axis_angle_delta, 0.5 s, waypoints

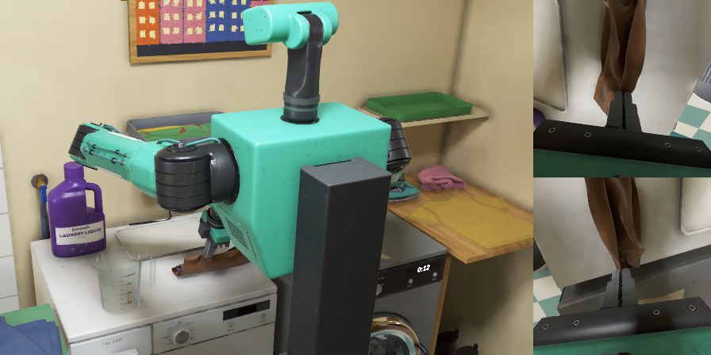R 470 -128 93, 31 1 -95, 95 -1 31, 2. L 468 10 93, 32 6 -95, -95 2 -32, 1. Base. Camera -1005 691 991, 80 -47 -38, -49 -87 5

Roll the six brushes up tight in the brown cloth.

right position: 0.0 0.0 0.6; rotation: -0.45 0.89 0.08 0.5; gripper: 0.4
left position: -0.1 0.3 0.6; rotation: 0.02 1.00 0.05 0.6; gripper: 0.4
base: 0.0 0.0 0.0
